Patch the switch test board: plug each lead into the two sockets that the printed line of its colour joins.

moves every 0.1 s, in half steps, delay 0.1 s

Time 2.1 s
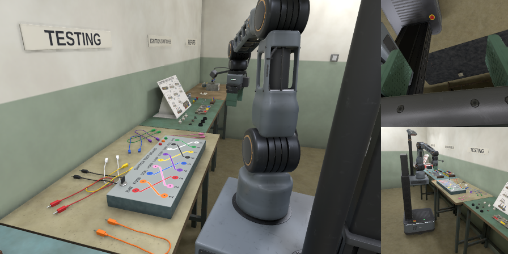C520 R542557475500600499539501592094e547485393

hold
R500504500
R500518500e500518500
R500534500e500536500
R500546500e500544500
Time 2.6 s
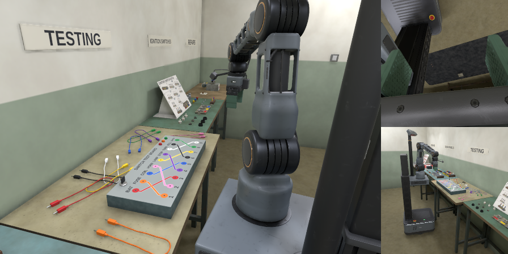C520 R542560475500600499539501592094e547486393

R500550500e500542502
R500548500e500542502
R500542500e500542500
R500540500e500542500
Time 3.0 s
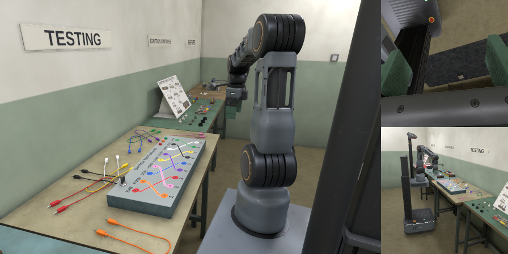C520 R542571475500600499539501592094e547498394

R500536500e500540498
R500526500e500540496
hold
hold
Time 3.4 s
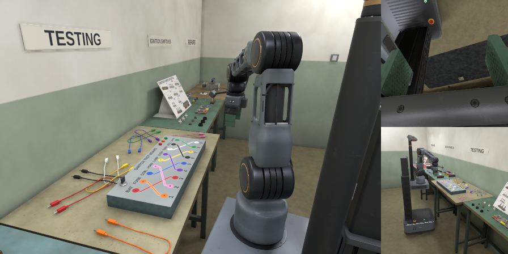C520 R542577475500600499539501592094e547506393

hold
hold
hold
B499500500
B492500499
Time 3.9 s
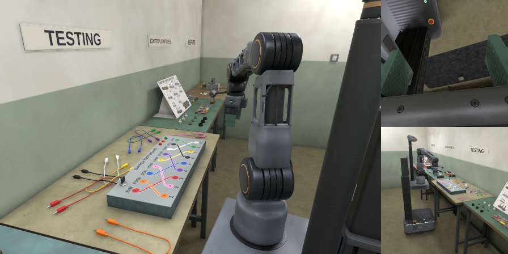C520 R542577475500600499539501592094e548505393

B480500498
B466500496
B455500494
R502500500 B447500493
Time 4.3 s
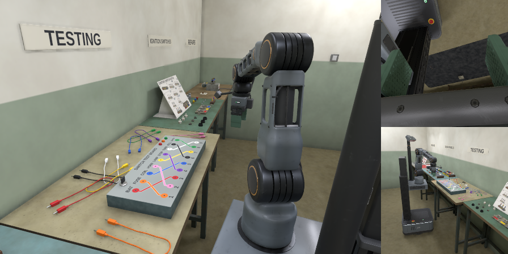C520 R549577472500600499539501592094e555505390

B442501493
B439501492
B440500494
B443500495
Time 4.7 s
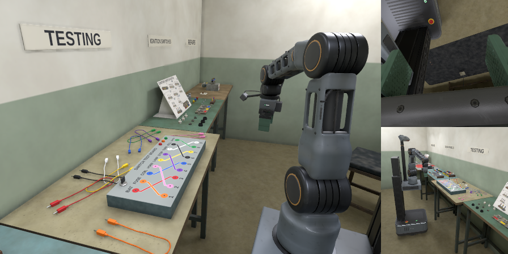C520 R575577463500600499541501591094e578506381

B450500494
B460500494
B471500497
B485500498
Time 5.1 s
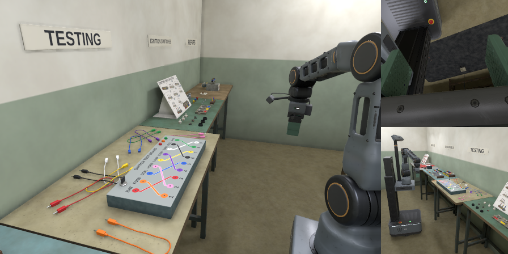C520 R597577453500600499543501591094e599506371

B496500498
B501500495
B501500489
B500500481
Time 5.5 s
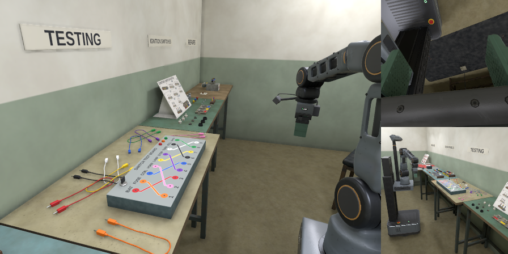C520 R600577452500600499543501590094e602506370

B500500475
B500500469
B500500464
B500500459
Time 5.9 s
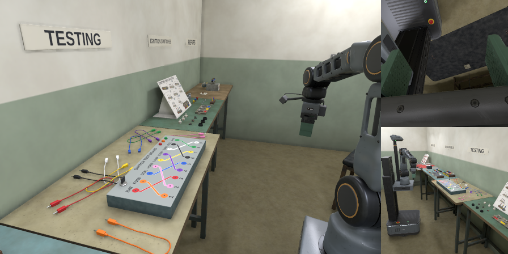C520 R609577453500600499551501586094e604506371

B500500453
R502500500 B500500448
B500500444
B500500440
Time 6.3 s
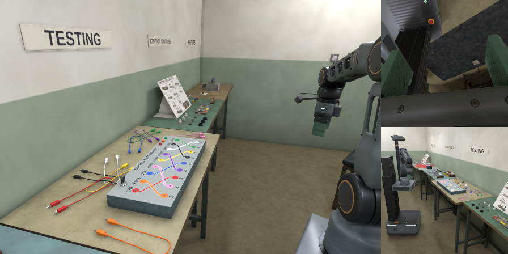C520 R625577453500600499563501578094e607506373

B500500435
B500500431
B500500427
B500500424
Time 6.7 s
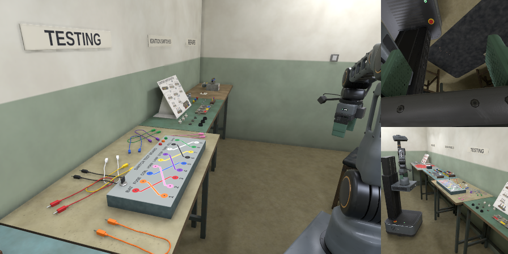C520 R645577449499600500577501563094e612506374

B500500421
B500500419
B500500418
B500500416
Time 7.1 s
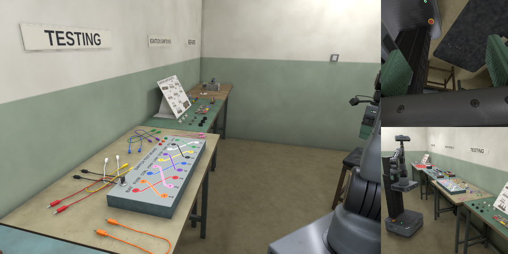C520 R667577439499600500590501543094e617506375

B500500414
B500500416
B500500415
B500500414
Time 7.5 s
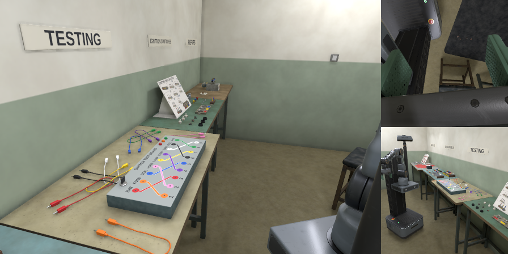C520 R685577426499600500598501522094e621506374

B500500416
B500500418
B500500420
B500500421
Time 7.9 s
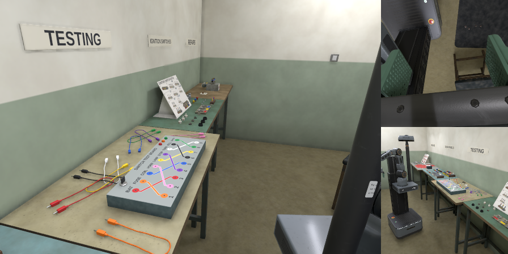C520 R703577403499600500600501493094e628506371

B500500426
B500500429
B500500432
B500500435
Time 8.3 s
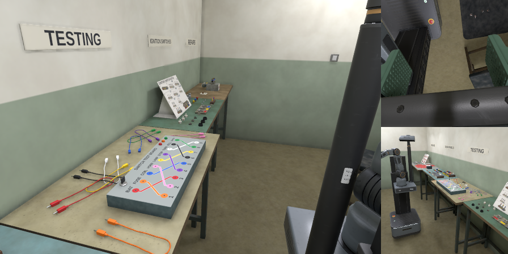C520 R711577385499600500596501473094e631506369

B500500441
B500500445
B500500450
B500500456
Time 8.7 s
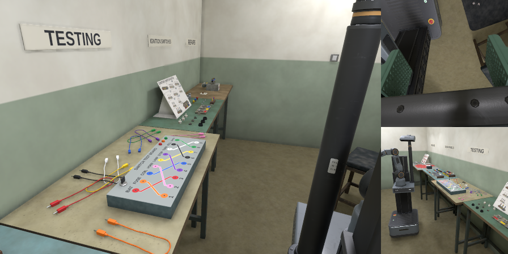C520 R716577366499600500590501456094e634506366

B500500460
B500500466
R500500502 B500500472
B500500478
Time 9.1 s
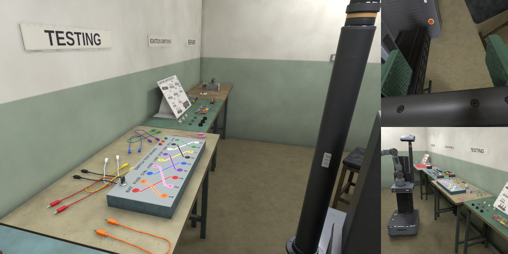C520 R717577354499600500584501445094e635506364

B500500484
B500500491
hold
B501500502
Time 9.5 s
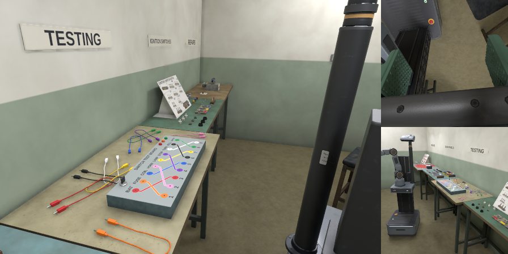C520 R717577349499600500581501441094e636506363

B504500508
B508500515
R500500502 B511500522
R500500502 B514500527
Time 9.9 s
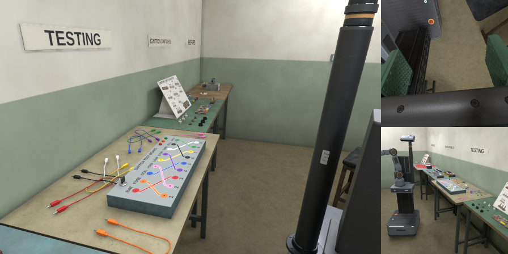C520 R718577354499600501582501443094e637506366

B517500532
R500500502 B520500537
B523500542
B526501547
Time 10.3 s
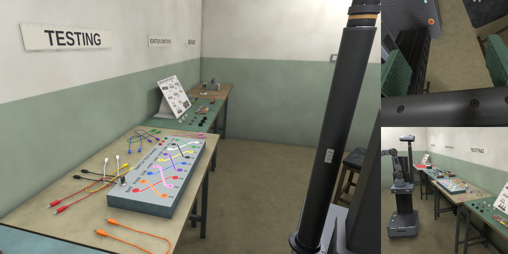C520 R722577370499600500587501451094e640505375

B528501552
B530501557
R500500502 B533502561
B535502566
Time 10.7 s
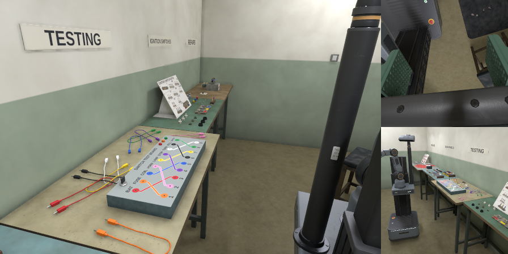C520 R724577398499600500594501466094e643505390

B537502569
B539503571
B541503575
B543503578
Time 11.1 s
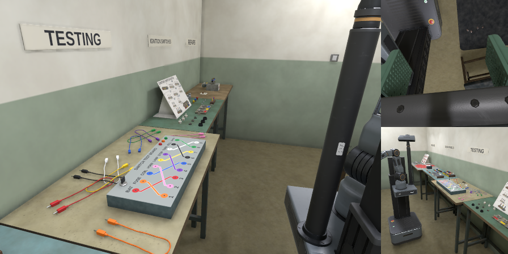C520 R721577434499600500599501487094e643506410

B543503579
B545504582
B545504583
B546504582
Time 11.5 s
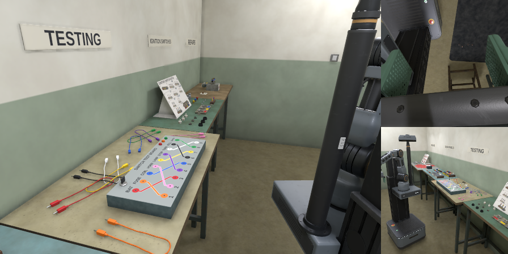C520 R710577469499600500600501508094e640506426

B547504583
R498500502 B547504583
B546504583
B546504583
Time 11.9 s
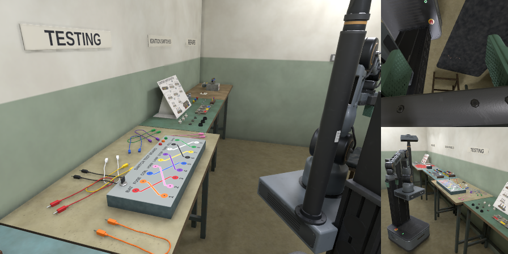C520 R686577508499600500594501534094e630506448

B546504583
B546504581
B544504579
B543504577
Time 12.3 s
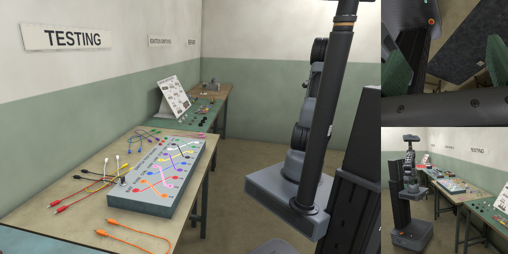C520 R650577541499600499581501559094e611506470

B542504575
B541504571
B539504569
B537503565
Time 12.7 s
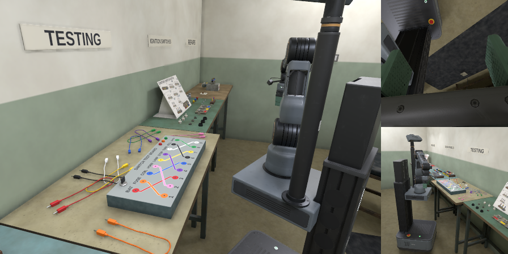C520 R614577560500600499565501576094e593506481

R502500498 B535503561
B533503558
B531503554
B529502548
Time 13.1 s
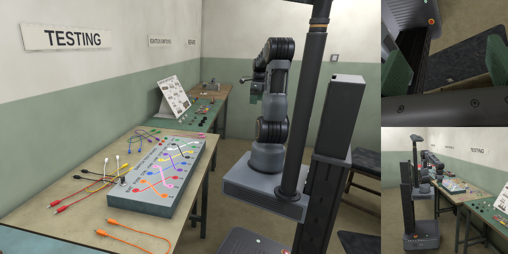C520 R582577569500600499548501587094e577505487

B525502542
B523502538
B520502533
B517501526
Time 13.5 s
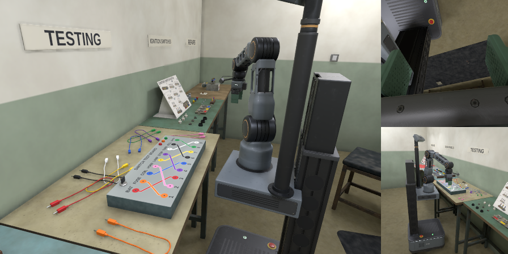C520 R558577571500600499536501593094e565505490

R502500500 B514501522
B511501518
B508501515
R502500502 B504501509
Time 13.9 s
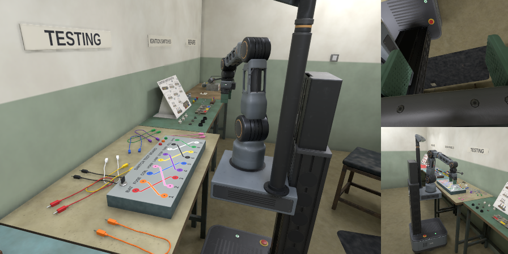C520 R547577572500600499530501595094e560505490

hold
R502498500
hold
hold
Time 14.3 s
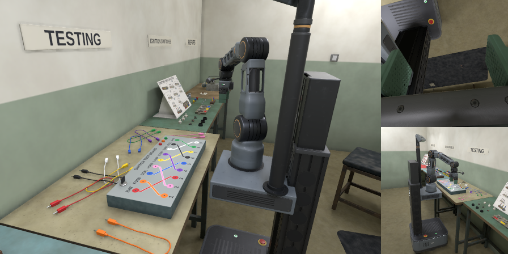C520 R545577572500600499529501596094e559505491

hold
hold
hold
hold
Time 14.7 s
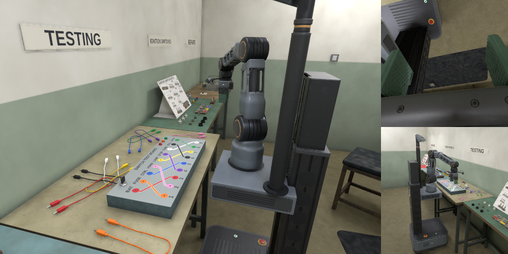C520 R545577571500600499529501596094e559505491

R490510503499496490460 B500500500
R481520508500492480460
R475528511499490472460
R473534511499488468460
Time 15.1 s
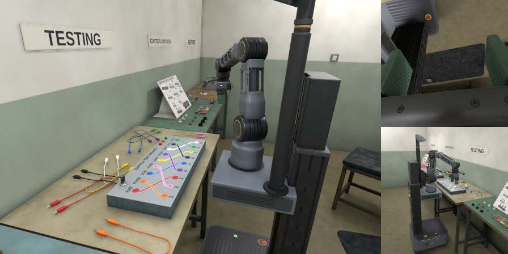C520 R542580573510600499525498597084e557506495

R469536513498486466460
R467538514498486466468
R467540512498488466500
R469542511498488466500
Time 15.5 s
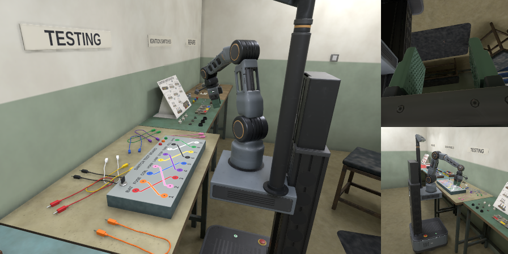C520 R535588575535594500514495599048e549510504

R467544512498486466500
R467544512498486466500
R467542512498488466500
R467544512498488466500
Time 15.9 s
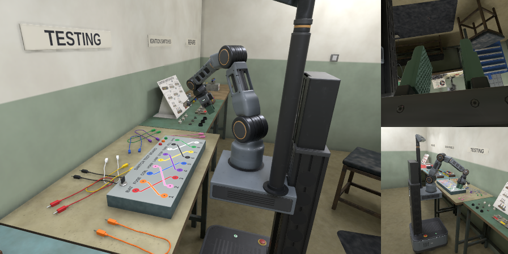C520 R529596577556583503503494600038e541514512

R467546512497488468500
R465550512496486466500
R465554512498486466500
R467556510499488468500
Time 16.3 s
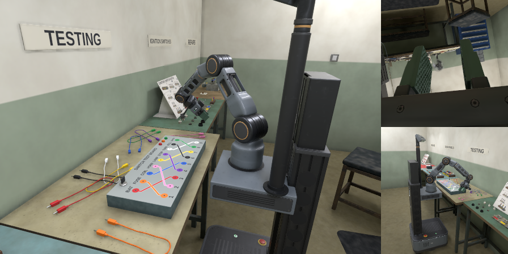C520 R522607580575566508492497600038e528525521

R475554509499490476500
R485548506500492484500
R494526501
R498508500
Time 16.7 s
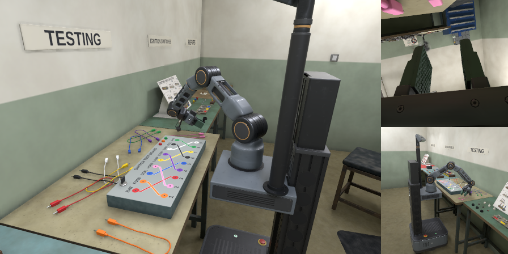C520 R516619581586550514484500599038e517539527

hold
R500500500
R500500500500500500491
R500504500
R500510500
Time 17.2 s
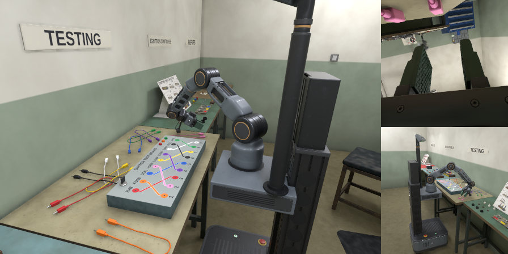C520 R516619581585550514484500599038e517539527

R500512500498500500500
R500512500
R500510500
R500510500
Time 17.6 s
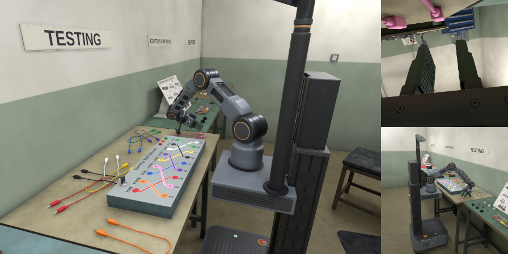C520 R516622581585550514484500599029e517540528

R500512500
R500512500
R500512500
R500512500
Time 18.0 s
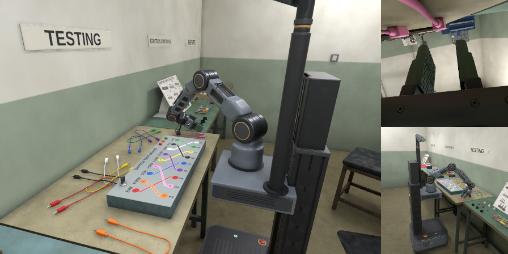C520 R516625581585550514484500599029e516542529

R500512500
R500510500
R500510500
R500510500
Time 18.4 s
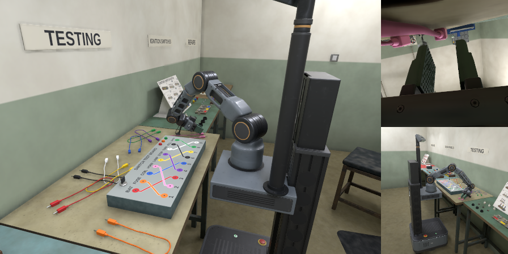C520 R516627581585550514484500599029e515543529

R500512500
R500512500
R500512500
R500510500
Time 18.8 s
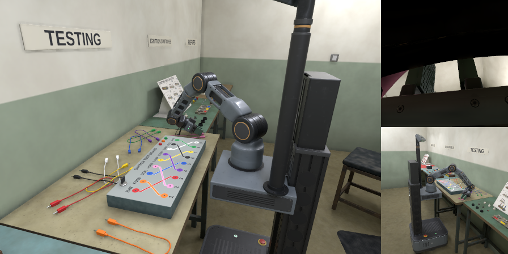C520 R516629581585550514484500599029e515545530

R500510500
R500500500
hold
hold
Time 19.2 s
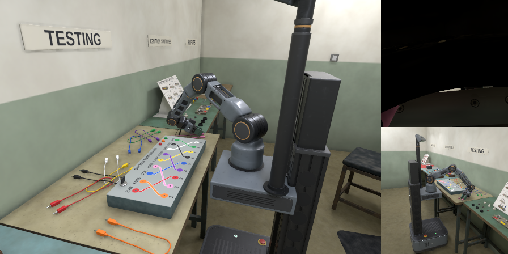C520 R516630581586550514484501599029e515545530

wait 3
R502500502
R502500502500500500471
R502500500
hold
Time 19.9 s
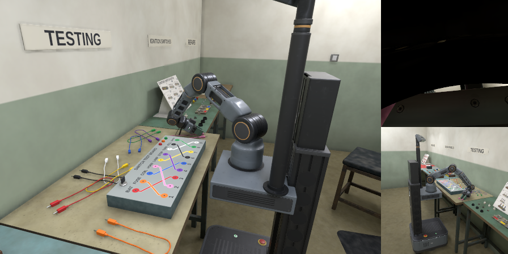C520 R516630582585550514484500599029e515545530

hold
hold
hold
hold
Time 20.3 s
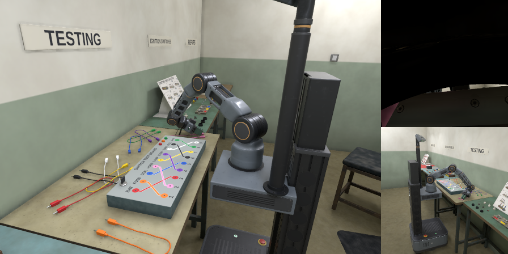C520 R516630581585550514484500599011e515545530

hold
R500496498
R499472488498498502500
R495448472493498507500
R490444443485496514500
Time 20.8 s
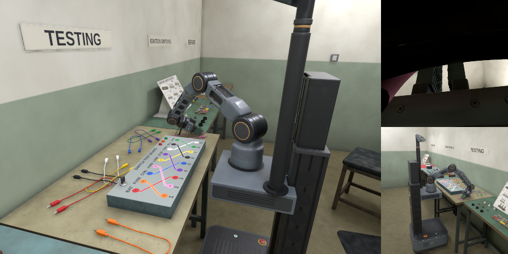C520 R516628581585551514483501599011e515543529

R483454419480494520500
R481460403478494522500
R481466399479492524500
R479472400477492525500
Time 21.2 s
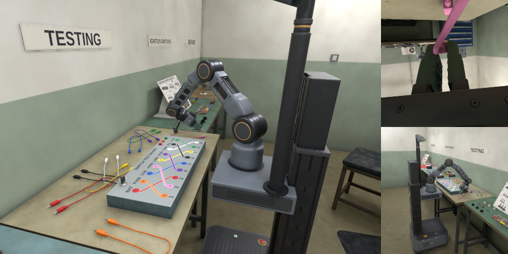C520 R513617564577563510478511597011e521527517

R479474398477492525500
R479476396479492524500
R478478394479492524500
R476484394479492526500
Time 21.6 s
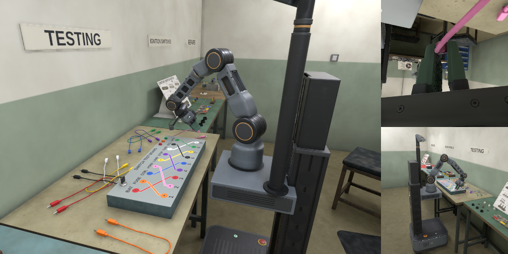C520 R508610539561579503467522592011e532513500

R476490392479492526500
R476492392481492526500
R476494392481492526500
R476494392481492526500
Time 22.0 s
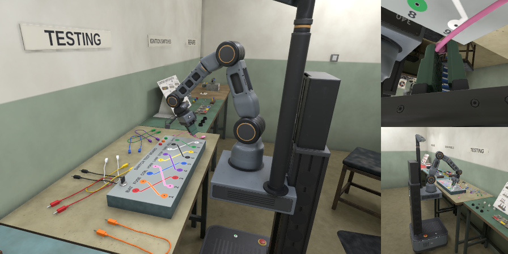C520 R503608516544589495456527586011e541508489

R476494392483492526500
R476494392483492526500
R476492392483494526500
R474492390484494524500
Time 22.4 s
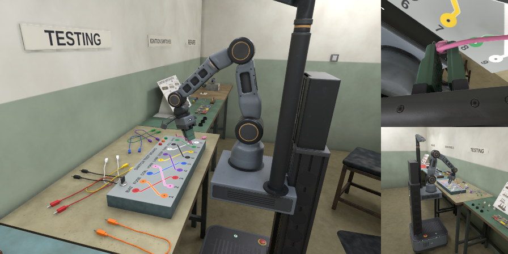C520 R498606492527595485446528579011e550506482

R474492390486494524500
R474494392486494524500
R474492392487496526500
R474492394488496523500
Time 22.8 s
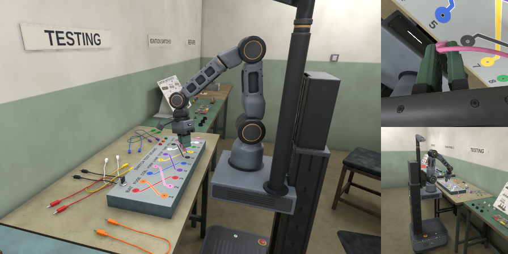C520 R493605469511597477437524574011e556505480

R474492392488496523500
R472490390489496525500
R469490399491498525500
R453494435491498529500
